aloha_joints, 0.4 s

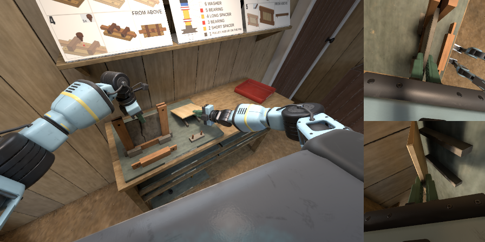R joints 77 46 -107 64 59 18 124, 651 -316 114, 81 47 -35, -37 -6 -93, 8. L joints 86 4 -72 55 -103 84 -33, 576 -7 228, 4 -24 -97, -99 -17 -1, 8. Torso joints 511. Base. Head -20 45. Camera 98 -28 659, 67 -24 -71, -34 -94 0
[1.504, 0.076, -1.256, 0.957, -1.798, 1.469, -0.579, 0.07, 1.343, 0.801, -1.874, 1.113, 1.026, 0.318, 2.166, 0.07, 0.511, 0.000, 0.000, 0.000, -0.349, 0.784]

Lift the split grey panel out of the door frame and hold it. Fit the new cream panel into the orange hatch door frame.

[1.499, 0.075, -1.258, 0.952, -1.799, 1.465, -0.581, 0.00, 1.380, 0.786, -1.958, 1.105, 1.120, 0.350, 2.121, 0.00, 0.512, 0.000, 0.000, 0.000, -0.347, 0.784]
